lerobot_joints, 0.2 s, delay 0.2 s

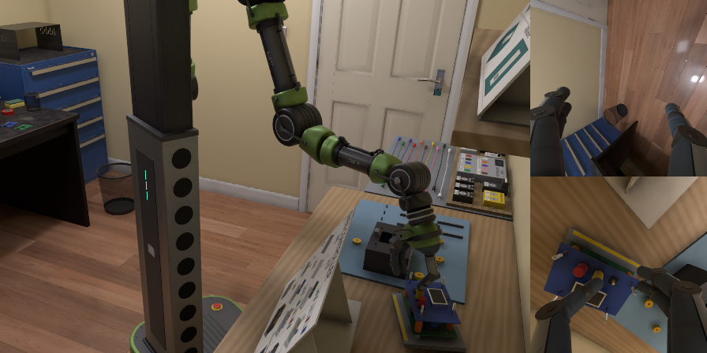R joints 84 18 72 -9 -55 -165, 124 -764 958, 1 7 -100, 12 99 7, 46, tips 0 -30 144, 12 33 147, -12 33 147. L joints 81 -1 88 0 -83 -46, 216 650 915, 54 41 -74, -62 -40 -67, 126, tips 0 75 145, 12 -74 147, -12 -74 147. Torso joints 822. Base. Camera -723 -1295 1620, 56 72 -41, 80 -60 3
{"right_j1.pos": 84.1, "right_j2.pos": 18.2, "right_j3.pos": 72.1, "right_j4.pos": -8.9, "right_j5.pos": -55.5, "right_j6.pos": -164.7, "right_grip.pos": 37, "right_thumb_x.pos": 0.0, "right_thumb_y.pos": -30.4, "right_thumb_z.pos": 144.1, "right_index_x.pos": 11.5, "right_index_y.pos": 33.1, "right_index_z.pos": 146.6, "right_middle_x.pos": -11.5, "right_middle_y.pos": 32.8, "right_middle_z.pos": 146.9, "left_j1.pos": 80.6, "left_j2.pos": -1.3, "left_j3.pos": 87.7, "left_j4.pos": 0.1, "left_j5.pos": -83.0, "left_j6.pos": -46.0, "left_grip.pos": 100, "left_thumb_x.pos": 0.0, "left_thumb_y.pos": 75.2, "left_thumb_z.pos": 145.4, "left_index_x.pos": 11.5, "left_index_y.pos": -74.1, "left_index_z.pos": 146.5, "left_middle_x.pos": -11.5, "left_middle_y.pos": -74.1, "left_middle_z.pos": 146.5, "t1.pos": 822.0, "forward.pos": 0.0, "left.pos": 0.0, "turn_left.pos": 0.0}

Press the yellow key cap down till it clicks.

{"right_j1.pos": 84.2, "right_j2.pos": 18.5, "right_j3.pos": 73.1, "right_j4.pos": -8.1, "right_j5.pos": -59.0, "right_j6.pos": -165.5, "right_grip.pos": 46, "right_thumb_x.pos": 0.0, "right_thumb_y.pos": -41.4, "right_thumb_z.pos": 147.0, "right_index_x.pos": 11.5, "right_index_y.pos": 33.2, "right_index_z.pos": 146.6, "right_middle_x.pos": -11.5, "right_middle_y.pos": 33.1, "right_middle_z.pos": 147.0, "left_j1.pos": 80.6, "left_j2.pos": -1.4, "left_j3.pos": 88.1, "left_j4.pos": 0.1, "left_j5.pos": -83.3, "left_j6.pos": -46.0, "left_grip.pos": 100, "left_thumb_x.pos": 0.0, "left_thumb_y.pos": 75.2, "left_thumb_z.pos": 145.4, "left_index_x.pos": 11.5, "left_index_y.pos": -74.1, "left_index_z.pos": 146.5, "left_middle_x.pos": -11.5, "left_middle_y.pos": -74.1, "left_middle_z.pos": 146.5, "t1.pos": 821.2, "forward.pos": 0.1, "left.pos": 0.0, "turn_left.pos": 0.0}
